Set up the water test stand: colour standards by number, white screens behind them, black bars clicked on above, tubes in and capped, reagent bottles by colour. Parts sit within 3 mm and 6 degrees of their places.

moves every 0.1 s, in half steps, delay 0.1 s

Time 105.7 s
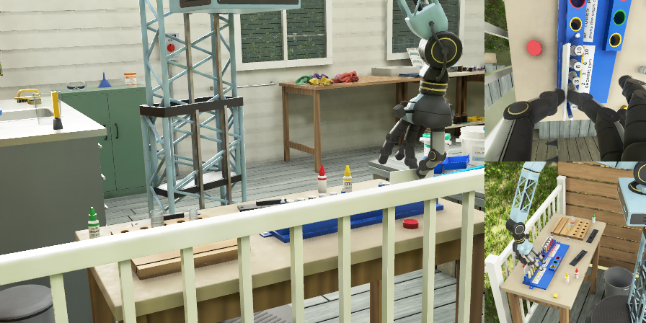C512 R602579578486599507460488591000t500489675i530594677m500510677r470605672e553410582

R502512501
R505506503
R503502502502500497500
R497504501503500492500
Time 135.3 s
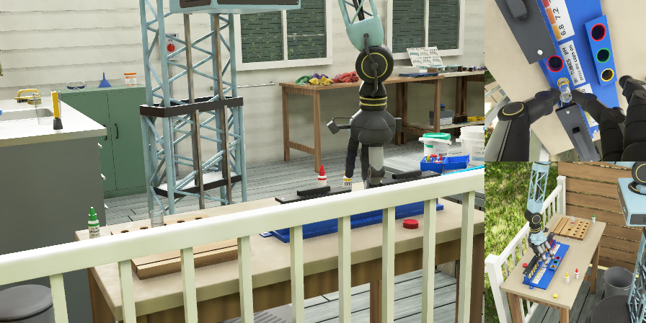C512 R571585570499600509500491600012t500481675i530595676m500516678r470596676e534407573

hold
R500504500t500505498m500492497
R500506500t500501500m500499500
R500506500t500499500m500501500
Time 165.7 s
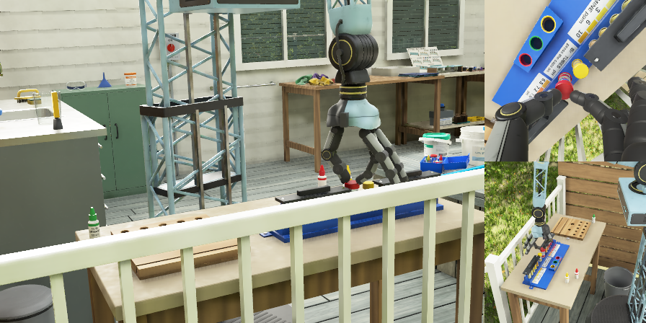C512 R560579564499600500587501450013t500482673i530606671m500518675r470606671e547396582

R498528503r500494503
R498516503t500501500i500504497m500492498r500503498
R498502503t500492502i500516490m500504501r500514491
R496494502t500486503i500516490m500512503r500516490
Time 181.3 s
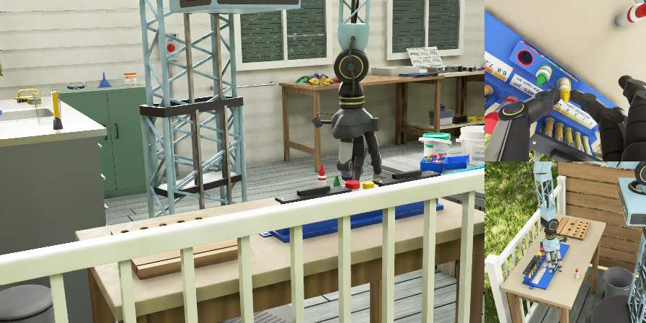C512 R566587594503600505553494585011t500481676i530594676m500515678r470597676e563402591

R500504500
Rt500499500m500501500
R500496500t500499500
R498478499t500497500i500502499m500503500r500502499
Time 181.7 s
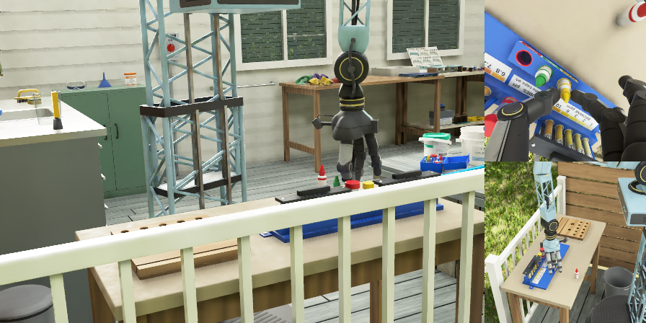C512 R566588594502600505553494585014t500480676i530594676m500517678r470597676e563403591

R499456502t500493500i500511494m500507500r500510494
R497434508t500490500i500517491m500510500r500517490
R496424518t500489500i500521487m500511500r500516490
R484438549i500515490r500516489
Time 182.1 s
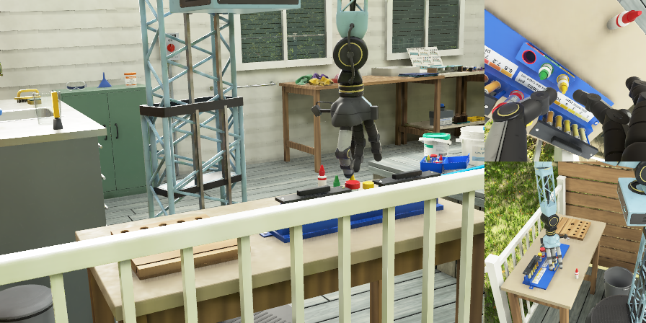C512 R566578595503600505553494585029t500473676i530606670m500525678r470609669e561395592

R471466584i500511492r500512490
R463496609503500499500i500507495r500509493e572502566
R461516619i500505497r500505495e581528567
R460528617i500504497
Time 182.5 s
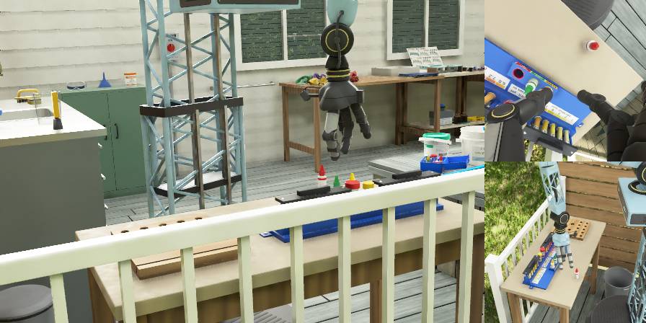C512 R560572613503600506553493585041t500467676i530621660m500531678r470623658e569388603

R462532606i500503498
R472534579r500505496
R483534546r500505496
R493522519
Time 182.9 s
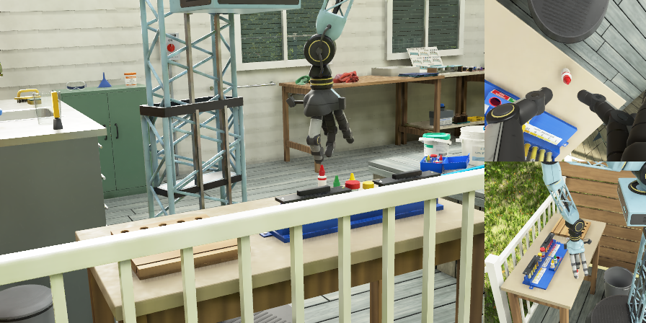C512 R553579632503600505553494585041t500467676i530625657m500531678r470621660e585399617

hold
hold
R500500500
R501504498t500502500m500498500
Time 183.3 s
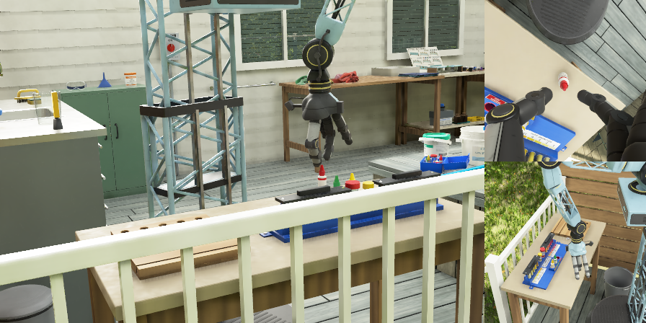C512 R553581633503600506553494585041t500467676i530625657m500531678r470625657e587403619

R501518498501500498500t500505500m500495500
R503534499
R501542498t500505500m500495500
R501540498t500505500m500495500
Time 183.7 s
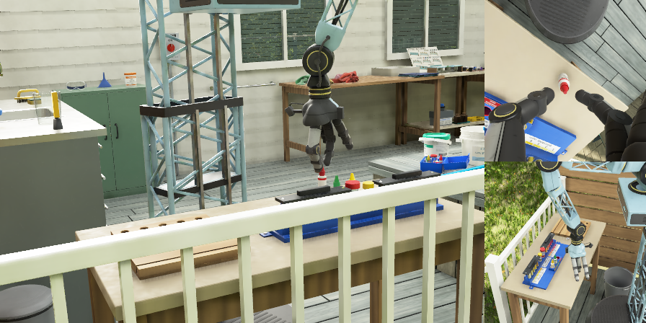C512 R553586633504600506553493585033t500471676i530625657m500527678r470625657e588407618

R500530500t500505500m500495500
R499518502t500505500m500495500
Rt500505500m500495500
Rt500505500m500495500
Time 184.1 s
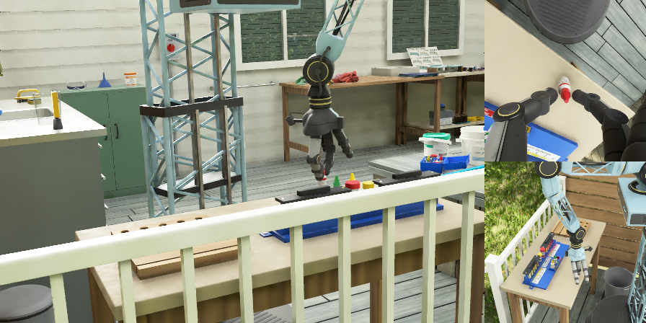C512 R553591633504600506553493585022t500476676i530625657m500521678r470625657e589414617

R500500500t500505500m500495500
Rt500505500m500495500
Rt500505500m500495500
R500496500t500501499m500497498
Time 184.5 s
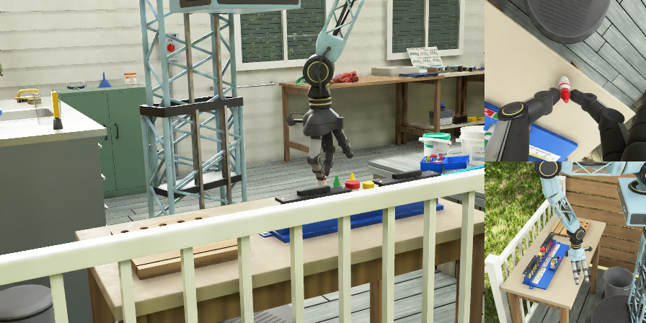C512 R553591633504600506553493585013t500481676i530625657m500517679r470625657e589414617

R499476497t500504498i500497502m500492496r500497502
R499454487t500507497i500493506m500487494r500493506
R494442456t500508497i500493506m500487495r500493506
R487444423t500509497i500492506r500492506
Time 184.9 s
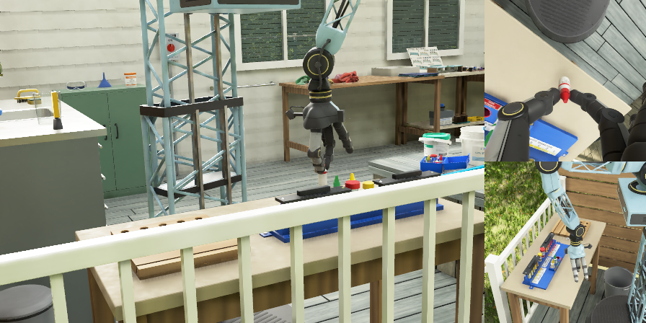C512 R553585631504600506553493585011t500481676i530620661m500515677r470620661e588409617

R481458394i500492506m500487495r500492506
R481476380i500492506r500492506
R480488377i500492505r500492505
R482494378i500492505r500492505e407480426
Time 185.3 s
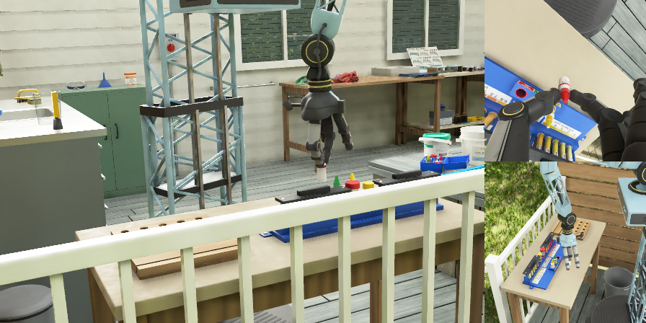C512 R550578609504600506553493585010t500481676i530611668m500515677r470611668e571396602

R482500390i500493504r500492505
R486504402i500492504r500492505e410498437
R488514429e435510453
R492524460i500494503r500497501e472524473
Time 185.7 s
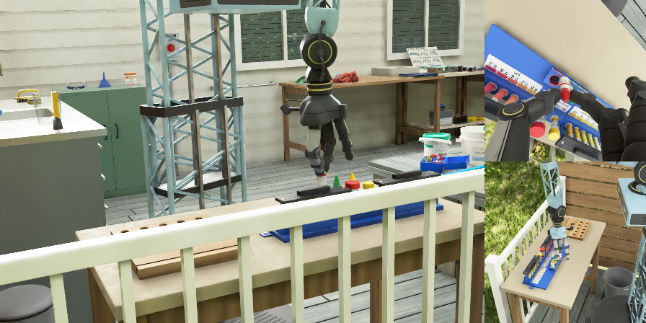C512 R546578587504600506553493585010t500481676i530602673m500515677r470602674e551393586

R500522488i500494503r500499500e499522490
Re509510501
R499502502r500497501e511502505
Re507500504
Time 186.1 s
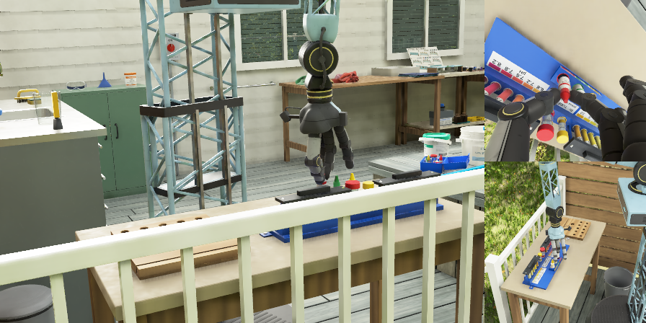C512 R546581584504600507553492585010t500481676i530595676m500515677r470599674e546397582

Re503500502
Rr500498501e502500501
R500500500
R501504503498500503500
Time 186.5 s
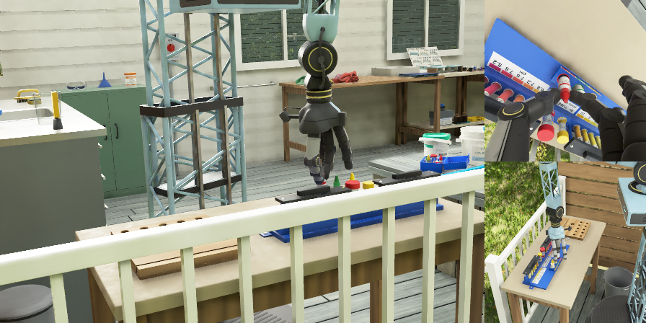C512 R546581584504600506553493585010t500481676i530595676m500515677r470596676e547397582

R503508502495500504500
R505512503495500504500
R502518501
R498520499
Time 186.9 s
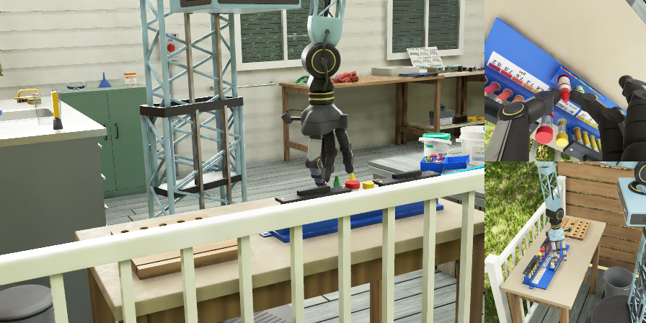C512 R546583585502600504553496585010t500481676i530595676m500515677r470595676e554399586

R498520499
R502512501
hold
hold
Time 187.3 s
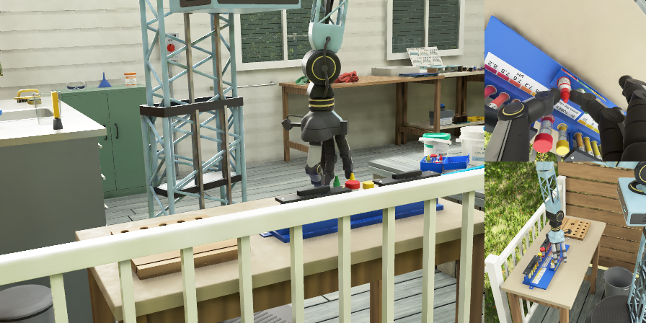C512 R546587585501600504553496585010t500481676i530595676m500515677r470595676e557403587

R498500499
Rt500508497m500489496
R500502500t500503499m500495499
R500506500t500499500m500501500
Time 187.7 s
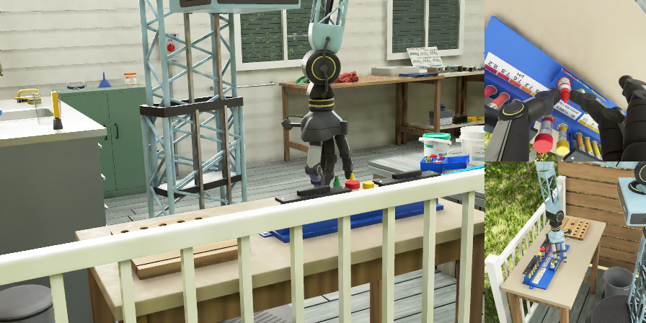C512 R546587585501600504553496585010t500482676i530595676m500515678r470595676e557403587

R500506500
R500506500t500499500
R500502500t500499500m500500499
R500498500t500497500m500502500
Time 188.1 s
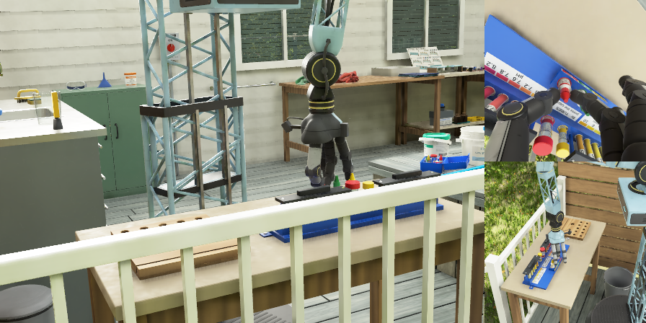C512 R546588585501600504553496585014t500480676i530595676m500517678r470595676e558404587

R500484500t500493500i500507497m500507500r500507497
R502468501t500491500i500517491m500510500r500517491
R501442503t500489500i500519489m500512500r500520488
R497418505t500488500i500515490m500512500r500519487
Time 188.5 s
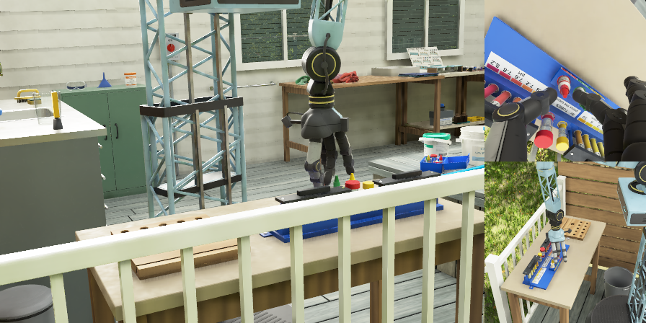C512 R546584585502600504553496585028t500473676i530606671m500524678r470606671e557401587

R489402517t500488500i500512491m500512501r500512491
R484398533t500489500i500511491m500511500r500509492
R480402547r500506495
R476412553
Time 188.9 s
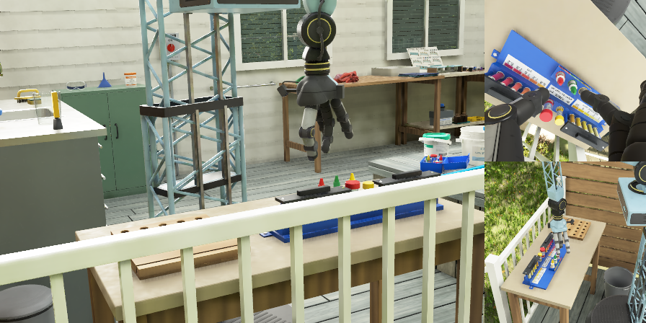C512 R544564589502600503553496585054t500460676i530621660m500538678r470621660e551382591

R478432547i500502498
R484454537
R490476520i500501499
R496492507
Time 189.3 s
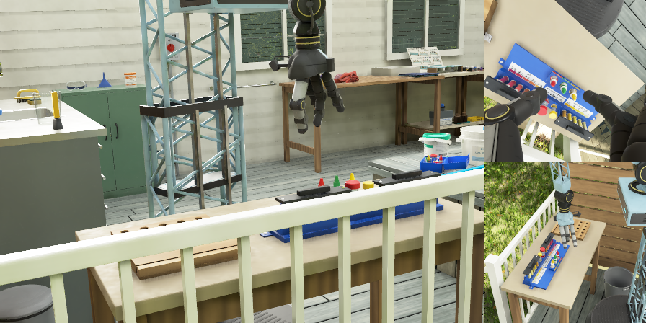C512 R540551598502600503553496585059t500458676i530624657m500540678r470625657e550367601

hold
hold
hold
hold
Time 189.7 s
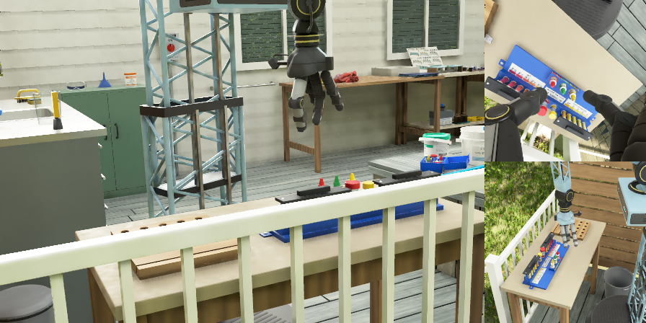C512 R540550598501600504553496585060t500458676i530624657m500540678r470625657e550366601

hold
hold
hold
hold
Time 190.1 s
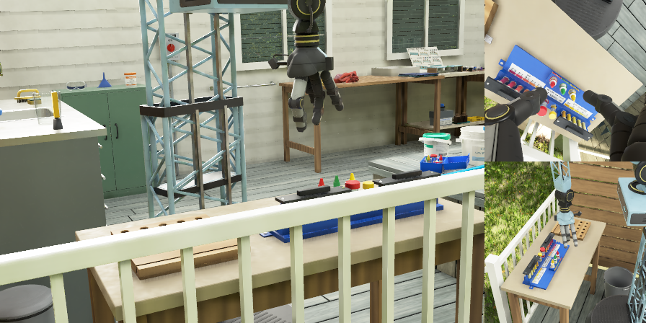C512 R540550598501600504553496585060t500458676i530624657m500540678r470625657e549366601

hold
hold
hold
hold
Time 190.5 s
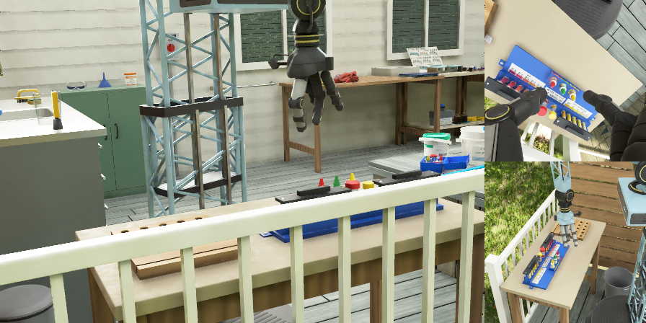C512 R540550598501600504553496585060t500458676i530624657m500540678r470625657e549366601

hold
hold
hold
hold
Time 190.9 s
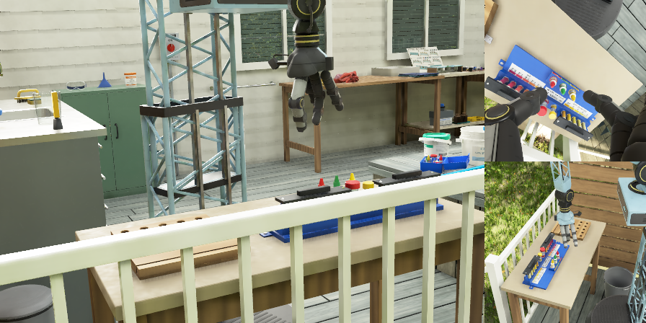C512 R540550598501600504553496585060t500458676i530624657m500540678r470625657e549366601

done
